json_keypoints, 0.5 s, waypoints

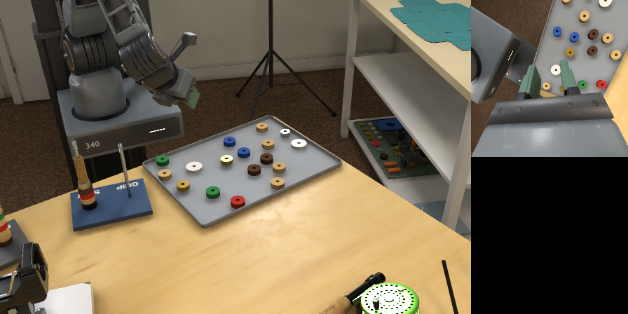R 360 162 202, -42 49 -76, 76 65 0, 36. Base. Camera 1396 -92 729, -79 28 -55, 36 93 -4
{"arm": {"points": [410.4, 103.9, 293.9, 338.5, 144.1, 202.3, 381.1, 180.7, 202.1]}, "base": [0.0, 0.0, 0.000]}

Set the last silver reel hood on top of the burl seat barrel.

{"arm": {"points": [369.8, 284.9, 217.3, 302.3, 333.1, 126.2, 348.3, 365.3, 126.5]}}
